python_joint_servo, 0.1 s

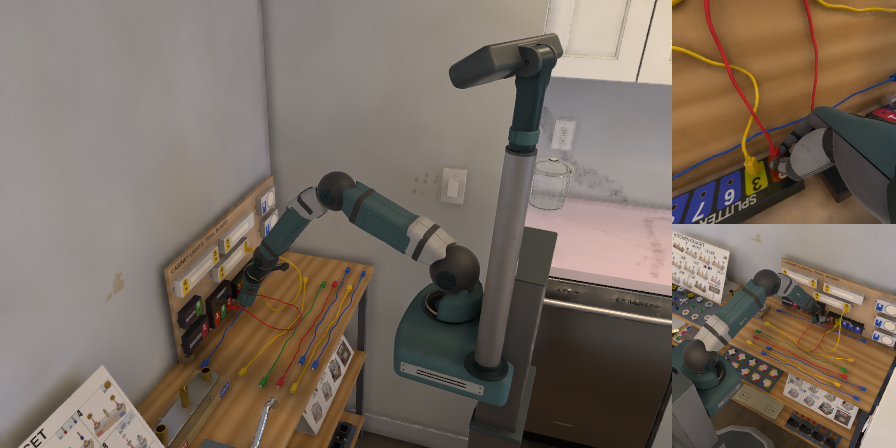R joints 7 63 81 3 -129, 740 -120 901, 69 -56 -47, -2 63 -78, 0, tips 15 36 124, 16 57 125, 7 45 62. Torso joints 752. Camera -151 1131 1940, 36 -81 -47, -91 -41 0
arm.servo_j([0.123, 1.092, 1.421, 0.061, -2.251])
arm.gripper.move(0.000)
arm.move_thumb(0.015, 0.036, 0.124)
arm.move_index(0.016, 0.057, 0.125)
arm.move_middle(0.007, 0.045, 0.062)
torso.move(0.752)

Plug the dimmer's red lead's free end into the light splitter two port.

arm.servo_j([0.121, 1.106, 1.387, 0.073, -2.250])
arm.move_thumb(0.018, 0.066, 0.111)
arm.move_index(0.022, 0.029, 0.111)
